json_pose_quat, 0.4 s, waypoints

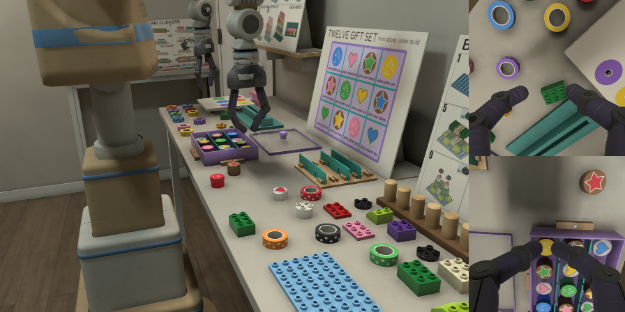R 311 -149 90, 0 0 -100, -100 0 0, 8, tips 0 -13 146, 0 12 147. L 308 328 121, 0 0 -100, 66 75 0, 38, tips 0 27 146, 0 -27 147. Base. Camera 34 -1100 363, 23 92 -33, 96 -26 -5
{"right": {"position": [0.311, -0.149, 0.090], "rotation": [0.003, -0.708, 0.706, 0.000], "gripper": 0.008, "thumb": [0.000, -0.013, 0.146], "index": [0.000, 0.012, 0.147]}, "left": {"position": [0.308, 0.328, 0.121], "rotation": [0.002, 0.352, 0.936, 0.000], "gripper": 0.038, "thumb": [0.000, 0.027, 0.146], "index": [0.000, -0.027, 0.147]}, "base": [0.000, 0.000, 0.000]}

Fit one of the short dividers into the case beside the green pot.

{"right": {"position": [0.403, -0.286, 0.089], "rotation": [0.002, -0.708, 0.706, -0.002], "thumb": [0.000, -0.012, 0.146], "index": [0.000, 0.011, 0.146]}}
